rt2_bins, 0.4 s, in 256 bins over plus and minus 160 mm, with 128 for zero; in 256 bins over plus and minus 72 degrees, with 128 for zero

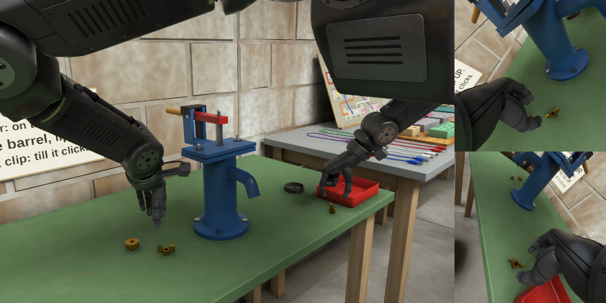R 372 -236 53, 0 1 -100, 69 73 1, 26, tips 13 12 104, 13 66 106, 6 37 62, -8 34 55, -18 33 50. L 441 226 90, -1 0 -100, -88 48 1, 32, tips 13 -19 104, 18 -63 105, 4 -65 105, -10 -66 102, -23 -68 92. Base. Camera -193 462 414, 81 -52 -27, -55 -84 -2

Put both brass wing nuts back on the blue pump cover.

0 128 128 128 128 128 128 171 128 128 128 128 128 128 128 128 128 128 128 128 128 128 128 127 125 112 128 128 128 128 128 128 128 128 128 128 128 128 128 128 128 128 128 128 128 128 128 128
